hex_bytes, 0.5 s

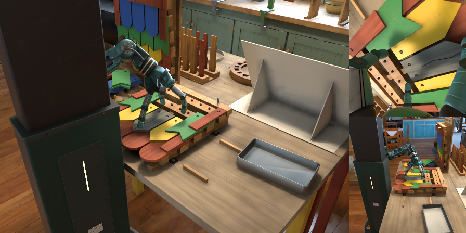R -19 552 925, 26 97 0, -92 25 29, 148, tips 0 -57 152, 98 57 135, -66 38 153. Base. Camera 633, 1 53 85, 100 -1 0

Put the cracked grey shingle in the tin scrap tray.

80F8328AD88989C7E503980080B7F380080080080D8007FD800800800
